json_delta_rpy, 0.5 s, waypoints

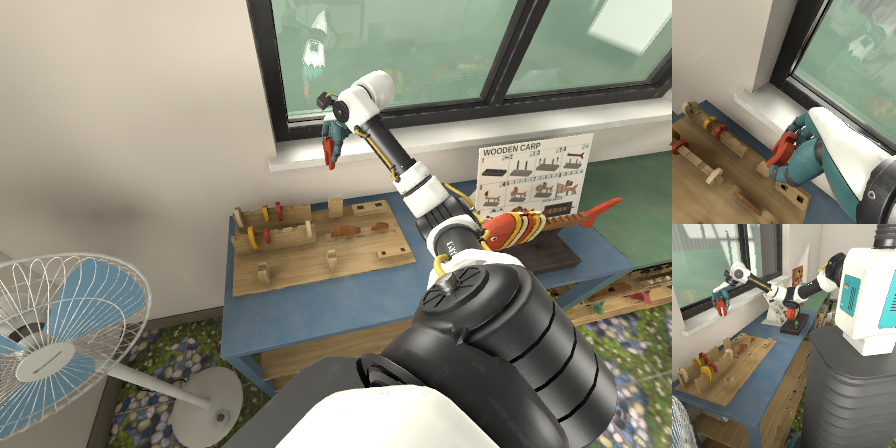R 529 -481 310, 7 21 -97, 95 -32 -1, 29, tips 14 15 125, 15 74 125, 6 45 63, -10 43 56, -22 42 51. Base. Head -43 49. Camera 50 -59 740, 48 -44 -76, -68 -73 0

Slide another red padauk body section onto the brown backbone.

{"arm": {"position": {"x": -26.3, "y": -44.4, "z": 0.8}, "rotation": {"roll": -0.1, "pitch": -0.4, "yaw": 7.1}, "grip": 0.15, "thumb": {"thumb_x": 0.9, "thumb_y": 11.7, "thumb_z": -1.3}, "index": {"index_x": 1.4, "index_y": -11.8, "index_z": -2.0}, "middle": {"middle_x": 0.0, "middle_y": 0.0, "middle_z": -0.1}, "ring": {"ring_x": -0.1, "ring_y": 0.2, "ring_z": -0.1}, "little": {"little_x": 0.3, "little_y": 0.0, "little_z": -0.1}}, "base": {"forward": 0.1, "left": 0.1, "turn_left": 0.0}}
